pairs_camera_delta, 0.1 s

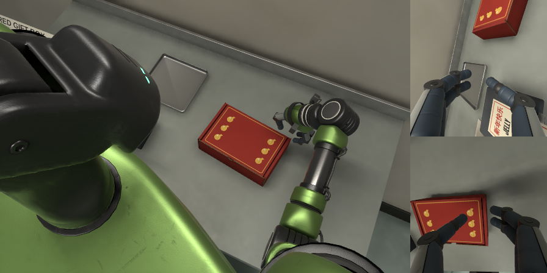R 251 -15 1113, -3 30 95, 83 54 -14, 40, tips 0 -29 145, 12 28 146, -12 28 146. L -175 -70 1167, 67 -22 71, -15 90 42, 26, tips 0 22 146, 12 -21 147, -12 -21 146. Base. Camera 1147, -2 -45 -89

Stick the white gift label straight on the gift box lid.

R: position x=+0 y=+0 z=+0 grip=-1 thumb thumb_x=+0 thumb_y=+0 thumb_z=+0 index index_x=+0 index_y=+0 index_z=+0 middle middle_x=+0 middle_y=+0 middle_z=+0 | L: position x=-58 y=+28 z=-10 rotation rx=+4.8 ry=+0.7 rz=-0.6 grip=+1 thumb thumb_x=+0 thumb_y=+0 thumb_z=+0 index index_x=+0 index_y=+0 index_z=+0 middle middle_x=+0 middle_y=+0 middle_z=+0 | base forward=+0 left=+0 turn_left=+0.0
